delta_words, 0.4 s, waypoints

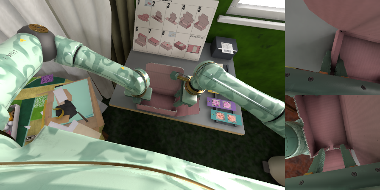R 158 512 262, -23 97 8, 22 -3 98, 40. L -13 555 293, 4 98 21, 98 1 -21, 10. Base. Camera 1373, 0 87 49, 100 0 0

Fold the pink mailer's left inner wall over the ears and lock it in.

R down 8 near 1 tipnear 1 open 1 L up 17 away 1 open 12 B500500500
